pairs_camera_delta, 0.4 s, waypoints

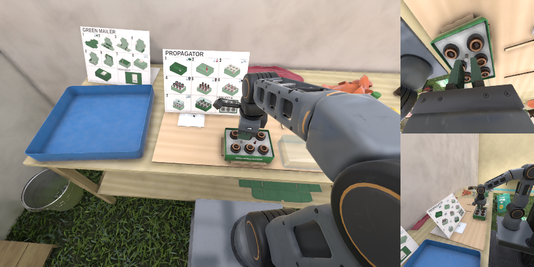R 146 -1 563, 1 59 81, 24 -78 57, 16. Base. Camera 553, 0 -59 -81

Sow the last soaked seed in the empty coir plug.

position x=-96 y=-69 z=+49 rotation rx=+0.0 ry=+15.8 rz=+22.4
